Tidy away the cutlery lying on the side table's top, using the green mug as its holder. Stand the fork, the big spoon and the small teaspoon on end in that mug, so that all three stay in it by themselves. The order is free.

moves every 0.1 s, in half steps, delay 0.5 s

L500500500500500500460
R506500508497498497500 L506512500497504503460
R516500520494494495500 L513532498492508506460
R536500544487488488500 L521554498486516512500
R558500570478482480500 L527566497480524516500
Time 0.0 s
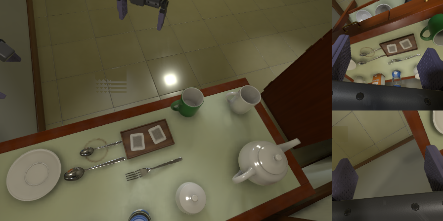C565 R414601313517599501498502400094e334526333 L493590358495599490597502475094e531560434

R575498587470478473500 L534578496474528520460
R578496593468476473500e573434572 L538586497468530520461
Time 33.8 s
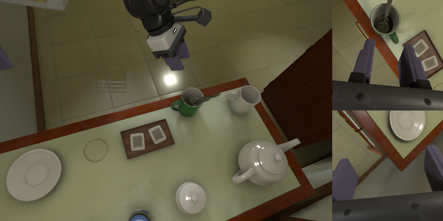C565 R406600312535581453482456412094e337506359 L521601332553582477460500408035e540584409

hold
hold
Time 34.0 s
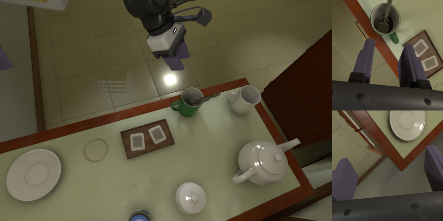C565 R406600312535581453482456412094e337506359 L521601332553582477460500408035e540584409

done
